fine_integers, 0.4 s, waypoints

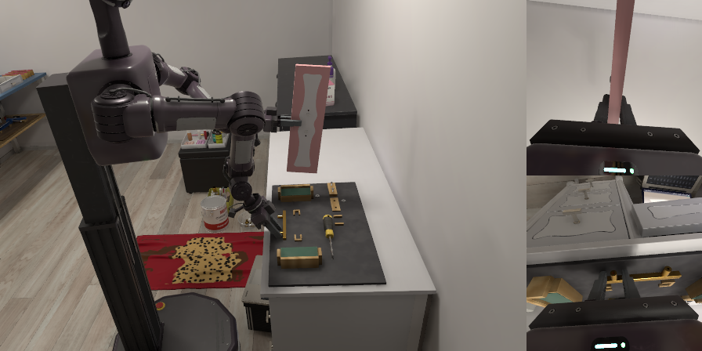R 449 -59 25, 52 -9 -85, 17 99 0, 27. L 575 161 321, 98 -17 -12, 17 99 0, 17. Base. Camera 320 -1122 863, 8 86 -50, 99 -13 -7
44946,-5880,2480,2200,25751,-639,2713,57490,16101,32114,1398,16825,-1282,1677,0,0,0

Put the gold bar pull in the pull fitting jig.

44893,-5902,2511,2295,25748,-678,259,57471,16111,32219,1390,16759,-1287,0,4,17,-3
